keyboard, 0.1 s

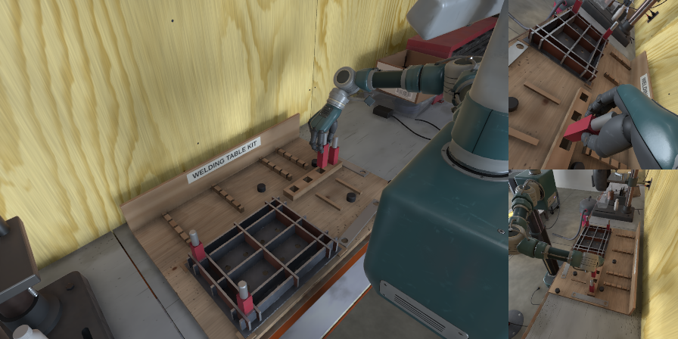R 195 594 860, -1 100 0, -79 0 -61, 19, tips 15 29 124, 24 63 125, 6 63 125, -10 42 56, -22 42 51. Base. Camera 749, -4 62 79, 100 6 0

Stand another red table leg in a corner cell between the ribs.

> a3 r2 s23 x15
